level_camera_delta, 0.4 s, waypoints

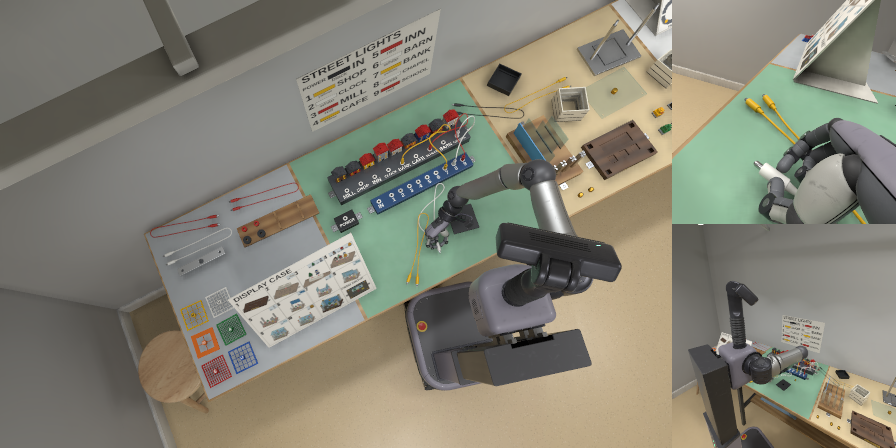R 201 1665 373, 18 80 -57, -95 0 -30, 2, tips 14 28 90, 16 48 91, 6 37 59, -8 34 52. Base. Camera 1687, -9 96 27, 100 9 0

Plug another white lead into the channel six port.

R500491499499500499498t502511495i502490495m500500496r500501497 B500500500
